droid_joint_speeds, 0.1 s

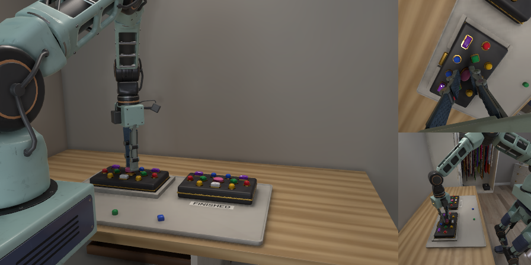R joints 11 57 31 77 -32 54 -106, 622 77 80, 0 -1 -100, -72 -69 0, 24. Torso joints 415. Base. Camera -350 -375 417, 95 23 -23, 24 -97 0

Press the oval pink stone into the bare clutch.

[-0.02, 0.07, -0.02, -0.03, -0.02, -0.04, 0.01, 1.00, 0.000, 0.000, 0.000, 0.00]
